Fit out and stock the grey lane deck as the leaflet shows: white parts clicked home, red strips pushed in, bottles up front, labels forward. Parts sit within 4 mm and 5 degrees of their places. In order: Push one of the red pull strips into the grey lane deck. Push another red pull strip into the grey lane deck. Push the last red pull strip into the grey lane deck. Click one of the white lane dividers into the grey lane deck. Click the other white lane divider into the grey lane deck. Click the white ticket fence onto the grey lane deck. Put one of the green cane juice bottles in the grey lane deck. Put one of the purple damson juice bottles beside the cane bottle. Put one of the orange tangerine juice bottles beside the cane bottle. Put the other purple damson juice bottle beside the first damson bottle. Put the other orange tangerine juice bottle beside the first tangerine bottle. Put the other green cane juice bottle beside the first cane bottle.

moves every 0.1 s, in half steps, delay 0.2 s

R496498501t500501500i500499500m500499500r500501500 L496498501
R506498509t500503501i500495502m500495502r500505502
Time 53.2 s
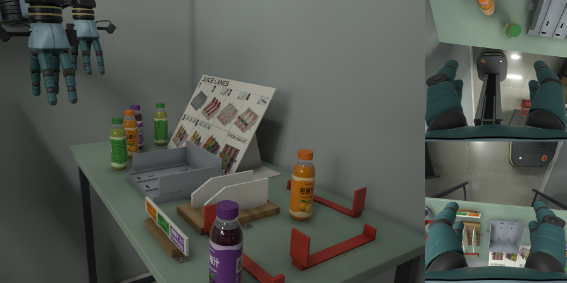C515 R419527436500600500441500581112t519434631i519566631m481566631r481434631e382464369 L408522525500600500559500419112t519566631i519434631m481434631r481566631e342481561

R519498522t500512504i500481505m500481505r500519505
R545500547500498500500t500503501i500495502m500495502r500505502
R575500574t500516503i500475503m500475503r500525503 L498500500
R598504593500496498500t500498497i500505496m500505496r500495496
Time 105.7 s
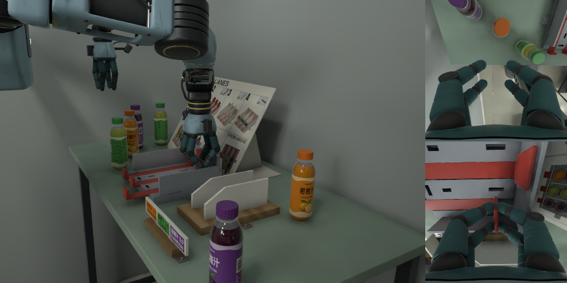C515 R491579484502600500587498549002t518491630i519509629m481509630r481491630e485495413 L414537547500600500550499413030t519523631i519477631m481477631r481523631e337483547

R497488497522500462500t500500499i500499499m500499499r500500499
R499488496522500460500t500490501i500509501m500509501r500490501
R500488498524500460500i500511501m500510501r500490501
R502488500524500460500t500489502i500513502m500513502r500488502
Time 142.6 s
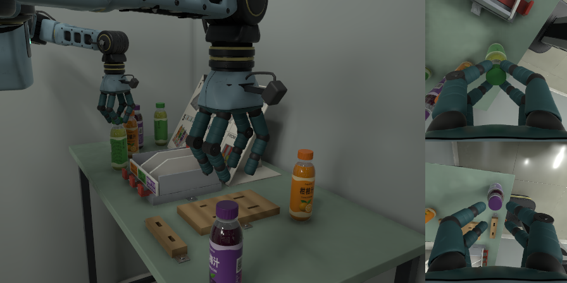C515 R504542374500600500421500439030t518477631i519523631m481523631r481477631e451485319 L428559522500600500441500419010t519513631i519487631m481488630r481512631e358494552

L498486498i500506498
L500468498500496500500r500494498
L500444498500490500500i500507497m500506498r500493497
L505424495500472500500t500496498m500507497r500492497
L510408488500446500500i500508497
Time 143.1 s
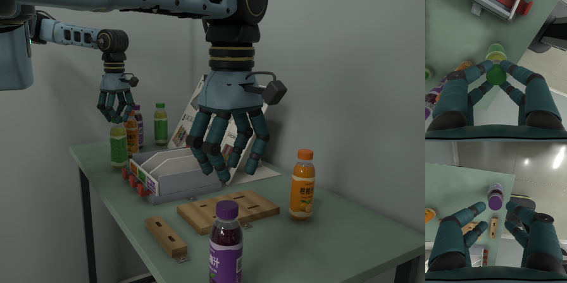C515 R504542374500600500421500439030t518477631i519523631m481523631r481477631e451485319 L428557522500600500442500419009t519513631i519488631m481488630r481513631e358494552

L516408478500422500500
L523418473500412500500e544482505
L529434465500408500500e560486501
L536444457500408500500m500506498e571488499
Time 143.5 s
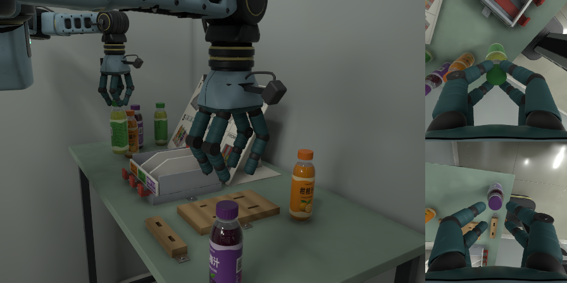C515 R504542374500600500421500439030t518477631i519523631m481523631r481477631e451485319 L430543521500600500465500406008t519513630i519488631m481489630r481512631e360491553

L542456450500406500500e583494494
L549466442500402500500e588498491
L556476437500396500500e595498485
L559484432500392500500e598498479
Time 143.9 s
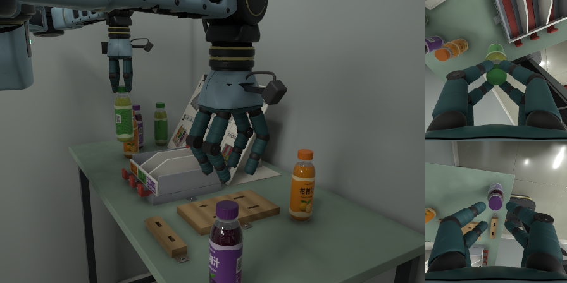C515 R504542374500600500421500439030t518477631i519523631m481523631r481477631e451485319 L436533514500600500518500402008t519513630i519488631m481489630r481512631e371489553

L558494430500392500500
L558498430500392498500
L560502428500396498500
L562504427502402498500
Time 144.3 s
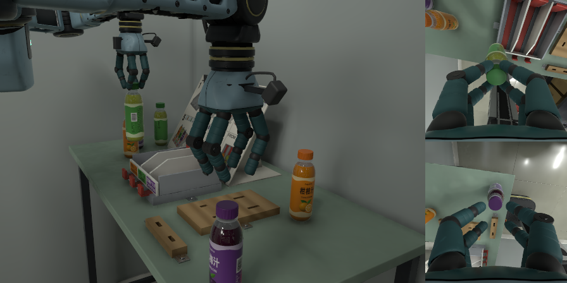C515 R504542374500600500421500439030t518477631i519523631m481523631r481477631e451486319 L444530504499600500566501425008t519512630i519488631m481489630r481512631e387489550

L558508430500420498500
L549514442500446498500
L532514460500472498500
L516508480
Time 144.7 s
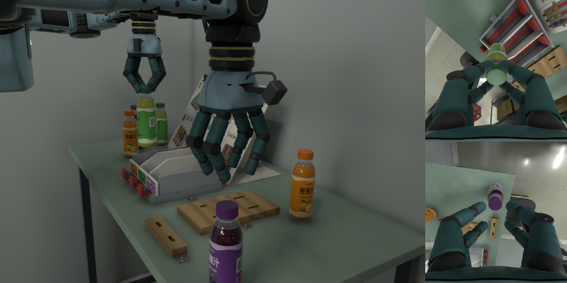C515 R505542374500600500421500439030t518477631i519523631m481523631r481477631e451486319 L456531491499600500598501480008t519512630i519488631m481489630r481512631e402489542

L503502493
hold
L496498501500500498500
hold
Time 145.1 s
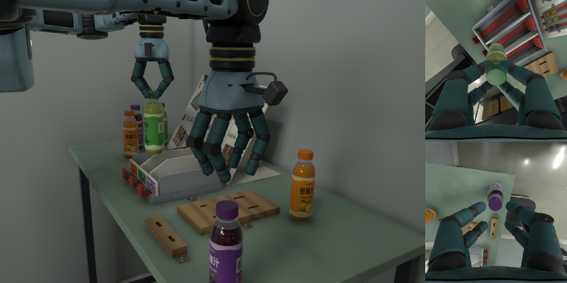C515 R505543374500600500421500439030t518477631i519523631m481523631r481477631e451486319 L461533485499600500600501492008t519512630i519488631m481489630r481512631e408490539

hold
hold
hold
R497516503 L496514501
